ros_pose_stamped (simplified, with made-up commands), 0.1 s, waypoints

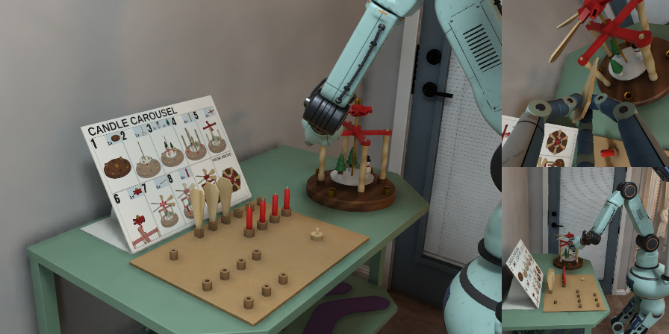R 478 -142 1037, 49 -75 -45, -50 19 -85, 1, tips 0 -12 147, 6 3 147, -5 3 146. Base. Camera -200 1002 1436, 58 -74 -35, -79 -62 2
pose: {position: {x: 0.4777, y: -0.1417, z: 1.0371}, orientation: {x: -0.370, y: 0.768, z: -0.518, w: 0.069}}
gripper: {position: 0.0005}
thumb: {thumb_x: 0.0000, thumb_y: -0.0116, thumb_z: 0.1466}
index: {index_x: 0.0063, index_y: 0.0034, index_z: 0.1466}
middle: {middle_x: -0.0050, middle_y: 0.0034, middle_z: 0.1464}
base: {forward: 0.0000, left: 0.0000, turn_left: 0.000}

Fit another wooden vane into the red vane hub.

pose: {position: {x: 0.4440, y: -0.1669, z: 1.0557}, orientation: {x: -0.430, y: 0.669, z: -0.606, w: 0.026}}
gripper: {position: 0.0000}
thumb: {thumb_x: 0.0000, thumb_y: -0.0005, thumb_z: 0.1410}
index: {index_x: -0.0069, index_y: -0.0042, index_z: 0.1377}
middle: {middle_x: 0.0086, middle_y: -0.0050, middle_z: 0.1376}
base: {forward: -0.0004, left: -0.0003, turn_left: 0.000}
